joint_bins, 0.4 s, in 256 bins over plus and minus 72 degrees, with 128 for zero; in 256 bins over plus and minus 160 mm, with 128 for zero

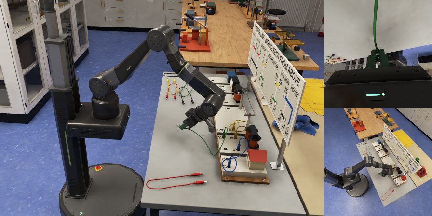R joints 21 55 66 12 98 7, 487 -182 63, -50 41 -76, -54 -84 -10, 10. Torso joints 425. Base. Camera 460 -1435 854, -6 87 -49, 100 7 2

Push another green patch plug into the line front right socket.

130 107 137 138 104 105 1 128 128 128 128
